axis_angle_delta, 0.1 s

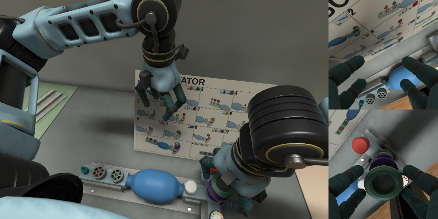R 264 -46 163, 0 0 -100, -51 -86 0, 52, tips 19 -34 131, 19 34 131, -19 34 131, -19 -34 131. L 362 152 221, 0 0 -100, -30 -96 0, 49, tips 18 32 131, 19 -33 131, -19 -33 131, -19 33 131. Base. Camera 123 33 528, 58 27 -77, 42 -91 0

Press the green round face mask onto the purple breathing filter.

right position: 0.0 -0.3 2.5; gripper: 5.1; thumb: 0.0 0.0 -0.1; index: 0.0 0.0 0.0; middle: 0.0 0.0 -0.1; ring: 0.0 -0.1 0.0
left position: 0.0 0.0 0.0; index: 0.0 0.0 0.0; middle: 0.0 0.0 0.0; ring: 0.0 0.0 0.0
base: 0.0 0.0 0.0
